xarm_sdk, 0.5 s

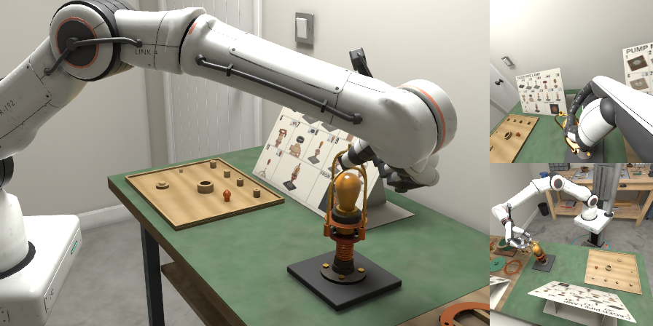R 710 -16 240, -39 71 -59, 89 45 -4, 0, tips 25 56 154, 26 75 157, 9 64 89, -14 61 79, -31 59 72. Camera 477 -853 554, 5 94 -35, 100 -6 -1
arm.set_servo_cartesian([709.5, -15.9, 240.0, -176.3, -53.6, 114.1])
arm.set_gripper_position(0)
arm.move_thumb(25.2, 56.0, 154.4)
arm.move_index(26.4, 74.8, 156.8)
arm.move_middle(9.2, 64.0, 89.0)
arm.move_ring(-14.0, 61.1, 79.4)
arm.move_little(-31.0, 59.2, 72.1)

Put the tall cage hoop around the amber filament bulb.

arm.set_servo_cartesian([709.5, -15.6, 232.3, -176.1, -53.6, 113.9])
arm.move_thumb(25.7, 61.4, 151.6)
arm.move_index(27.1, 70.2, 154.7)
arm.move_ring(-14.2, 61.5, 79.0)
arm.move_little(-30.5, 59.2, 72.1)
